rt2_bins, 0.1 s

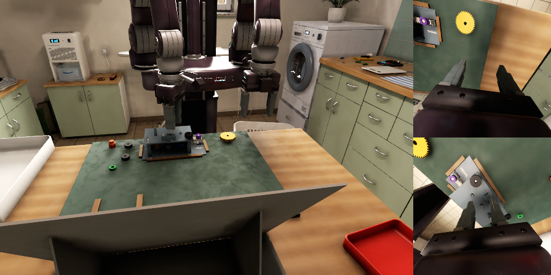R 355 -118 121, 0 -1 -100, 89 -45 0, 34. L 381 133 147, 0 -1 -100, 1 100 -1, 70. Base. Camera 1026 -135 444, -86 15 -49, 17 99 1

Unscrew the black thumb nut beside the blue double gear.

0 132 138 124 128 128 103 162 128 128 128 128 128 128 65 128 128 128
